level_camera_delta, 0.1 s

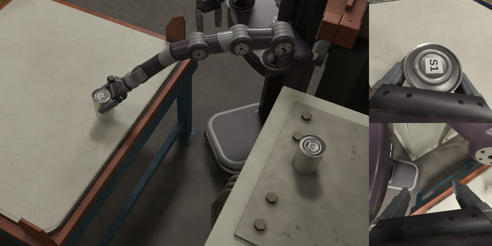R 88 1133 1319, 6 91 -40, -74 -23 -63, 94. L -381 1355 1104, -82 53 -22, -27 0 96, 87. Camera 2244, -1 81 59, 100 1 0

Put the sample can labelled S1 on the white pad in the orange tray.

R501518500500500500500 L500516500500500500490
